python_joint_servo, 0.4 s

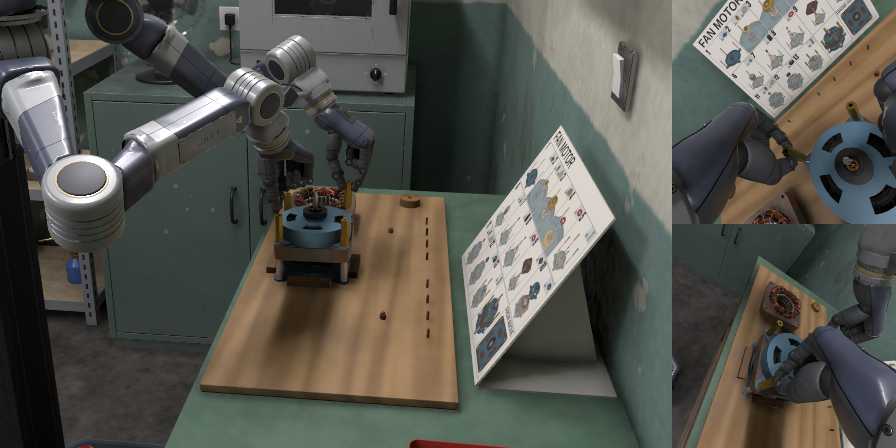R joints 43 65 -80 102 81 -69 -23, 437 -54 154, 0 0 -100, 24 97 0, 0, tips 15 40 125, 17 52 126, 6 43 74, -10 40 66, -21 39 59. L joints 22 52 -61 95 25 -87 38, 546 57 155, 0 0 -100, -99 17 0, 1, tips 17 -36 124, 18 -57 125, 6 -45 63, -10 -43 56, -22 -41 51. Torso joints 644. Base. Camera 658 -1272 643, -9 92 -39, 99 11 2
right.servo_j([0.759, 1.133, -1.402, 1.777, 1.411, -1.210, -0.410])
right.gripper.move(0.000)
right.move_thumb(0.015, 0.040, 0.125)
right.move_index(0.017, 0.052, 0.126)
right.move_middle(0.006, 0.043, 0.074)
right.move_ring(-0.010, 0.040, 0.066)
right.move_little(-0.021, 0.039, 0.059)
left.servo_j([0.385, 0.903, -1.063, 1.659, 0.438, -1.521, 0.669])
left.gripper.move(0.001)
left.move_thumb(0.017, -0.036, 0.124)
left.move_index(0.018, -0.057, 0.125)
left.move_middle(0.006, -0.045, 0.063)
left.move_ring(-0.010, -0.043, 0.056)
left.move_little(-0.022, -0.041, 0.051)
torso.move(0.644)
base.move(0.000, 0.000, 0.000)

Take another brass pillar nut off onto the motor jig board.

right.servo_j([0.762, 1.076, -1.465, 1.994, 0.881, -1.262, 0.421])
right.gripper.move(0.010)
right.move_thumb(0.015, 0.029, 0.124)
right.move_index(0.015, 0.065, 0.126)
right.move_middle(0.006, 0.044, 0.074)
left.gripper.move(0.000)
left.move_thumb(0.019, -0.051, 0.119)
left.move_index(0.019, -0.041, 0.118)
left.move_little(-0.021, -0.041, 0.051)
